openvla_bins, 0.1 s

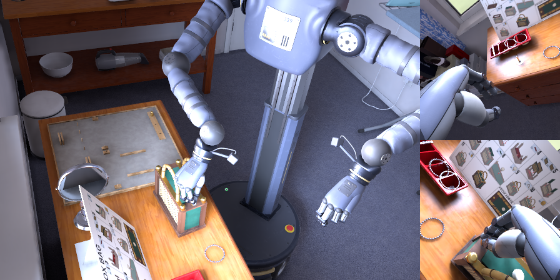R -50 184 1360, 2 75 66, -69 49 -53, 0, tips 17 45 124, 24 54 126, 6 50 125, -10 43 56, -22 42 51. L 325 211 1207, -10 74 66, 73 -40 55, 21, tips 15 -29 125, 24 -65 125, 6 -65 125, -10 -40 66, -21 -39 59. Base. Camera 1202, 9 -74 -67

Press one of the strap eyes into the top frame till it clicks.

128 129 129 128 128 128 0 128 129 127 128 128 128 128 128 128 128 128 128 128 128 128 128 128 128 128 128 128 56 128 128 128 128 128 128 128 128 128 128 128 128 128 128 128 128 128 128
